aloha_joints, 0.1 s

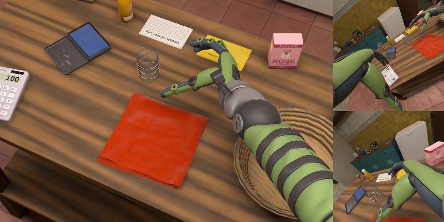R joints 13 75 43 71 125 -2 -126, 817 117 782, 0 86 -52, 100 0 0, 118, tips 15 -28 141, 23 110 144, 6 110 144. L joints -35 -3 -51 129 -33 14 6, 501 389 904, 0 0 -100, -100 0 0, 118, tips 15 27 141, 23 -110 144, 6 -110 144. Torso joints 337. Camera 254 -178 1637, 46 27 -85, 48 -88 -2
[-0.613, -0.060, -0.888, 2.246, -0.574, 0.252, 0.100, 1.00, 0.015, 0.027, 0.141, 0.023, -0.110, 0.144, 0.006, -0.110, 0.144, 0.227, 1.313, 0.745, 1.247, 2.179, -0.037, -2.197, 1.00, 0.015, -0.028, 0.141, 0.023, 0.110, 0.144, 0.006, 0.110, 0.144, 0.337]

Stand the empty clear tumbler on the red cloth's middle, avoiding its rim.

[-0.613, -0.059, -0.888, 2.246, -0.573, 0.252, 0.099, 1.00, 0.015, 0.027, 0.141, 0.023, -0.110, 0.144, 0.006, -0.110, 0.144, 0.254, 1.365, 0.801, 1.231, 2.153, -0.033, -2.222, 1.00, 0.015, -0.028, 0.141, 0.023, 0.110, 0.144, 0.006, 0.110, 0.144, 0.337]
